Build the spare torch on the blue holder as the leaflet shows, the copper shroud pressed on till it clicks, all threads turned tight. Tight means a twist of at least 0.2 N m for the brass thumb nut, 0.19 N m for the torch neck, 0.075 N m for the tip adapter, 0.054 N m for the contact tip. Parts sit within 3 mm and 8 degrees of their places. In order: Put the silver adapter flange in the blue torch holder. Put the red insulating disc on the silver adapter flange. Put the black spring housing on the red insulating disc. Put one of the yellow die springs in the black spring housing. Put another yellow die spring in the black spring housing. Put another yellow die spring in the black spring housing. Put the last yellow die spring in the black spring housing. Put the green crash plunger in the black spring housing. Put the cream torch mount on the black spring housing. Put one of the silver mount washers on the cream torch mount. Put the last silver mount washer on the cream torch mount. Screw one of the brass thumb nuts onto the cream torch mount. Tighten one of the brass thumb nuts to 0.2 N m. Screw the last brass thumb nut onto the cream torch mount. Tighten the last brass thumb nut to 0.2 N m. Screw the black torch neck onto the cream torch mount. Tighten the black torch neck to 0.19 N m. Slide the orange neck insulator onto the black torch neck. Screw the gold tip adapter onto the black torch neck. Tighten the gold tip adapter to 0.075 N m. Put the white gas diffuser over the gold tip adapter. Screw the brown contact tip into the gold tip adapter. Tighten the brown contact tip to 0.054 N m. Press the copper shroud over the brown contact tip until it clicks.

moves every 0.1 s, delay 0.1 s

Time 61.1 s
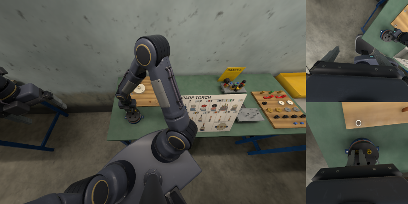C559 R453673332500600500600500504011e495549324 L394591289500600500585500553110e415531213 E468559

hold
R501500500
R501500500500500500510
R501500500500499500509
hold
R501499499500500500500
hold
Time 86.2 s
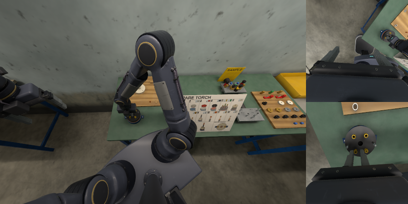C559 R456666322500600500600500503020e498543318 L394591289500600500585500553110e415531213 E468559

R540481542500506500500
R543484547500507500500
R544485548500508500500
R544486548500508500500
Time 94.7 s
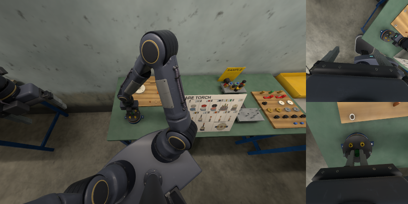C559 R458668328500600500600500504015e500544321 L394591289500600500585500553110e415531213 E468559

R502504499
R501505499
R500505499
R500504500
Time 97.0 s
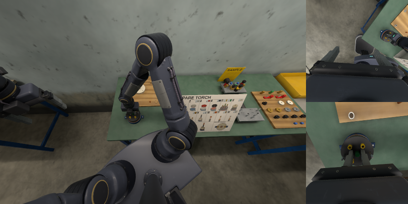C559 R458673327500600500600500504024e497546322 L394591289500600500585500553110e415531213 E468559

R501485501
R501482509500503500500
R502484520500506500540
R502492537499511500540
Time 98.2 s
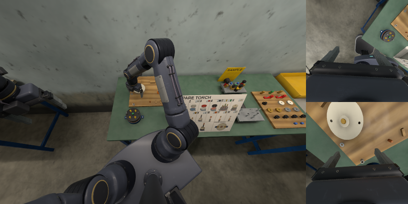C559 R460673373500600500587500451110e501558337 L394591288500600500585500553110e415531213 E468559

R502508530501507500500e500520514
R501507517
R500506508
R501504503
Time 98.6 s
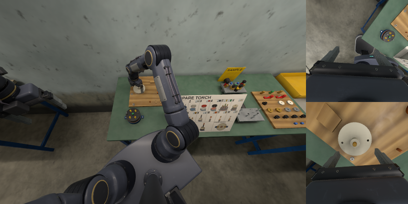C559 R460677387500600499581499441110e501567343 L394591288500600500585500553110e415531213 E468559

hold
hold
hold
hold
hold
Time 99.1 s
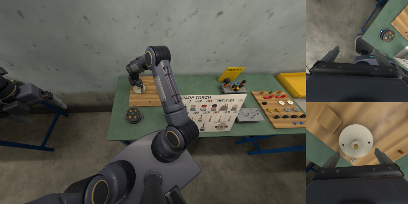C559 R461678388500600500581500441110e501568344 L394591288500600500585500553110e415531213 E468559

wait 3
R500503499
R500506499
R500510500
R500511500
R501511499
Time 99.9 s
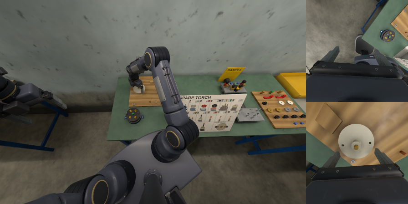C559 R460681388500600500581500441110e500570345 L394591288500600500585500553110e415531213 E468559

R501510499
R502507501
R504503504
R507501507
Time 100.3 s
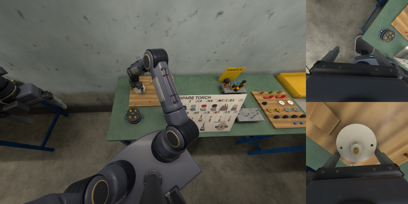C559 R460685389500600500581500441110e499573346 L394591288500600500585500553110e415531213 E468559

R509500510
R508499510
R506499507
R504499504
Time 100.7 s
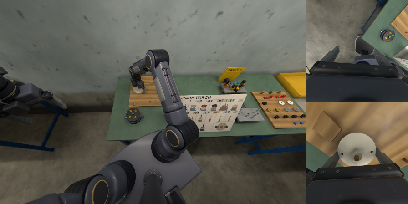C559 R463685392500600500581500441110e501574347 L394591288500600500585500553110e415531213 E468559

hold
hold
R500499499500500500488
hold
hold
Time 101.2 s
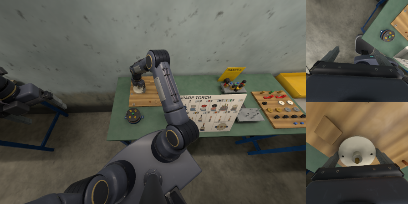C559 R464685394500600500581500441110e501575348 L394591288500600500585500553110e415531213 E468559

hold
hold
hold
R500492494500499500500
R499483487500497500500
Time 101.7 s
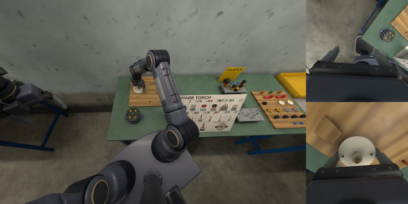C559 R464685394500600500581500441108e501575348 L394591288500600500585500553110e415531213 E468559

R497475472501493501500
R497472457500488500500
R495471445500484500500
R495473442500481500500
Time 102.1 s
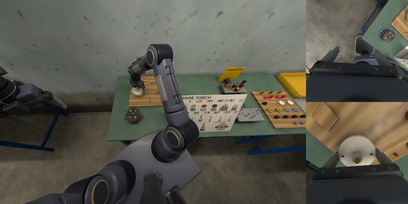C559 R463677382500600500587500450108e503564342 L394591288500600500585500553110e415531212 E468559

R495474440499479500500
R495474439499478500500
R495473439500479500500e510474474
R495474439500480500500
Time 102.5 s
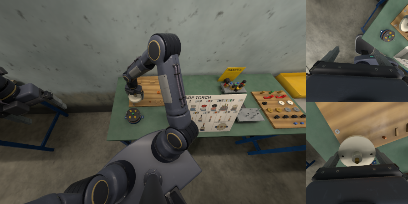C559 R461667358500600500597500477108e506549330 L394591288500600500585500553110e415531213 E468559

R496479443500484500500
R496485447499488499500
R497497460499493499500
R497508473
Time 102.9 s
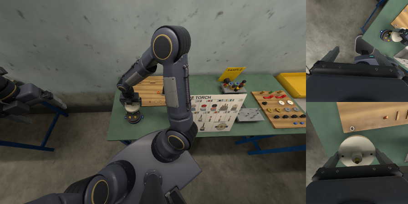C559 R459658334500600500600500501108e509540320 L394591289500600500585500553110e415531213 E468559

R499513487
R501510495
R501504498
hold
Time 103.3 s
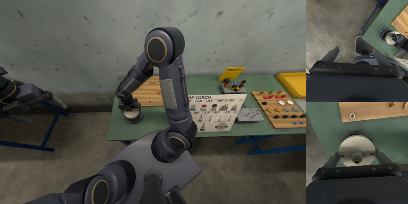C559 R458663326501600500600499504108e504541319 L394591289500600500585500553110e415531213 E468559

hold
hold
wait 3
R501499500
R501500500
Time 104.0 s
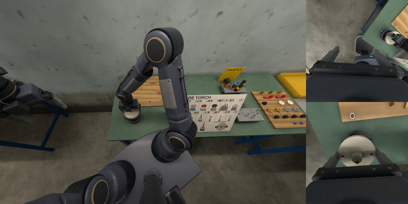C559 R458663326500600500600500504108e504541319 L394591289500600500585500553110e415531213 E468559

R501501500
R501502500
R501502499
R501503499
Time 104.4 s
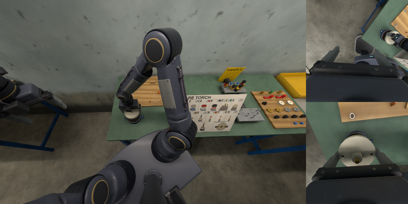C559 R458665327500600500600500504108e503542319 L394591289500600500585500553110e415531213 E468559

R500503499500499501500
R500503499
R501503499
R501503500
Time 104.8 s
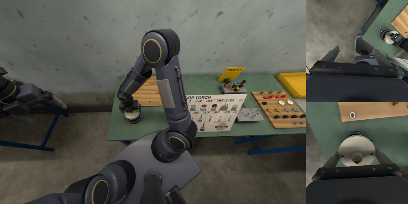C559 R458667326500600499600500505108e502543320 L394591289500600500585500553110e415531213 E468559

R501502500
R501502499
R501502499
R501498499
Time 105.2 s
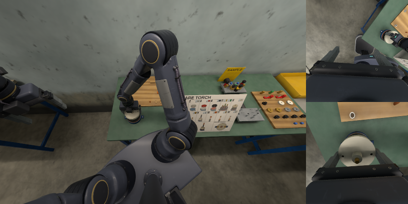C559 R458668327500600500600500505108e500544320 L394591289500600500585500553110e415531213 E468559

hold
hold
hold
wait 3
R501497499
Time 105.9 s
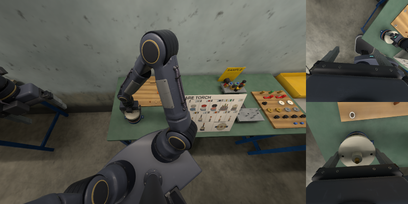C559 R458668326500600500600500505108e501543320 L394591289500600500585500553110e415531213 E468559

R500496499501501500500
hold
R501499499500500500500
R501501499
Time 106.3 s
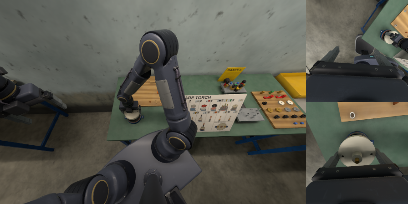C559 R458668326500600500600500504108e500543320 L394591289500600500585500553110e415531213 E468559

R501502500
hold
R501498499
hold
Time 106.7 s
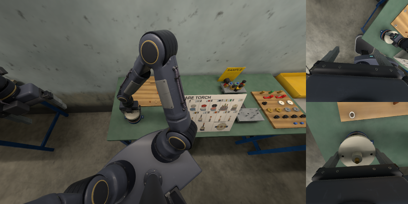C559 R458668326500600500600500504108e500544320 L394591289500600500585500553110e415531213 E468559

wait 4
R501498500
R501497500
R501496500
R501497500
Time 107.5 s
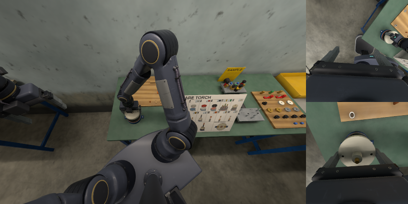C559 R458668326500600500600500504108e500543320 L394591289500600500585500553110e415531213 E468559

R501499500
R500501500
R500502499
R501501499
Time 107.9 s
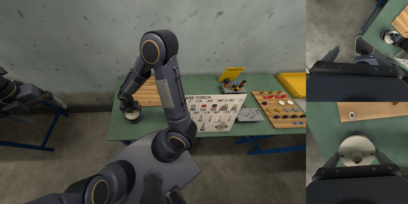C559 R459668327500600500600500504108e500543320 L394591289500600500585500553110e415531213 E468559

hold
hold
R501499499
R500504499
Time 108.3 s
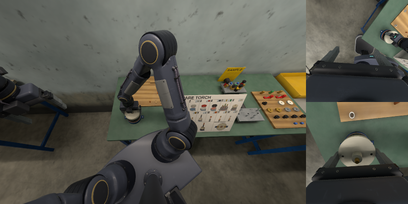C559 R458669327500600500600500504108e500544320 L394591289500600500585500553110e415531213 E468559

R500509499
R500508500
R501505500
R501502499
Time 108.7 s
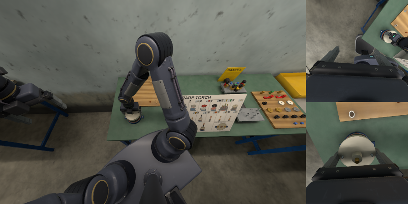C559 R458673327500600500600500504108e497546321 L394591289500600500585500553110e415531213 E468559

R501499499
hold
hold
R501500499500500500510
hold
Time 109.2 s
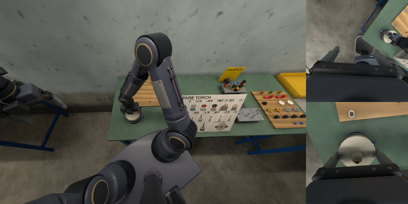C559 R458673327500600500600500504108e496546321 L394591289500600500585500553110e415531213 E468559

hold
hold
hold
hold
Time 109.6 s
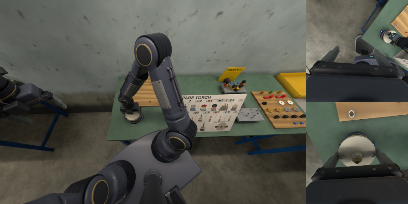C559 R458673326500600500600500504110e496546321 L394591289500600500585500553110e415531213 E468559

hold
R501490500
R501479500
R501473502
R502474506
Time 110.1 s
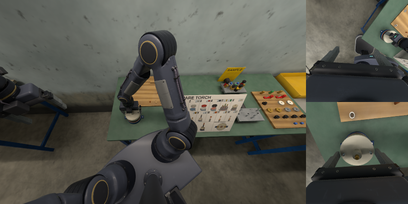C559 R458669327500600500600500504110e499544320 L394591289500600500585500553110e415531213 E468559

R503480515
R505489522500500500460
R505498525500500500460
R503505526500500500460
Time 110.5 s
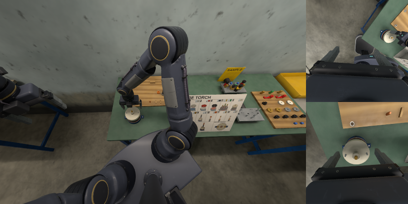C559 R460661334500600500600500504110e507541320 L394591289500600500585500553110e415531213 E468559

R499513534
R495519546500500500460
R490523555501500500460
R485524559501500500460
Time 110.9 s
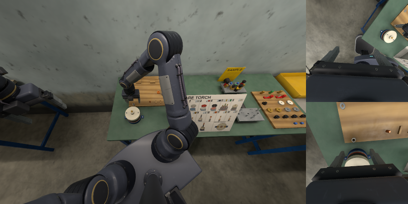C559 R458667350500600499600500504072e505547328 L394591289500600500585500553110e415531213 E468559

R482524557501500500460e486541532
R482523553
R485519543
R489514530
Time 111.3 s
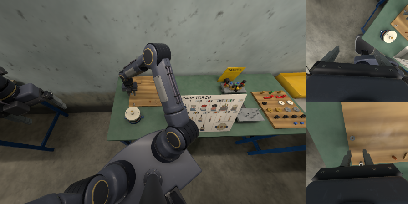C559 R451677373501600500600499504030e500564341 L394591288500600500585500553110e415531213 E468559

R493510517
R497508508
R499505503
hold
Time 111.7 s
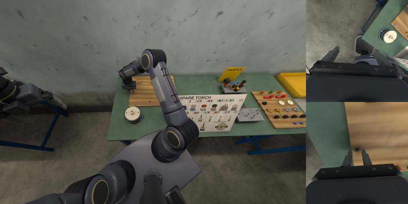C559 R448682380500600500600500505030e497572345 L394591288500600500585500553110e415531213 E468559

hold
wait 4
R501504499
R501509500
R501510500
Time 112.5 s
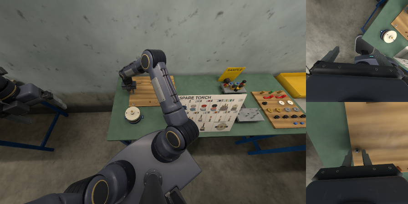C559 R448683380500600500600500505030e496573345 L394591288500600500585500553110e415531213 E468559

R500506500
R500503499
hold
hold
